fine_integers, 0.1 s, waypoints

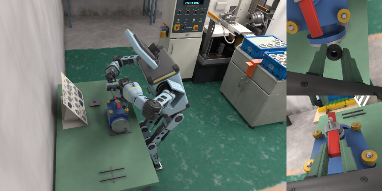R 396 17 217, -2 97 -26, 100 2 0, 21. L 365 192 253, 0 0 -100, -90 44 0, 26. Base. Camera 651 1382 1357, -26 -73 -63, -96 28 8
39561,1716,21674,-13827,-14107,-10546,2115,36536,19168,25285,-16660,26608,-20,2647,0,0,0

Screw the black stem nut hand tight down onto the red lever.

39568,1691,21684,-13837,-14104,-10560,0,39266,8987,29393,-18877,25122,-119,0,-48,30,0
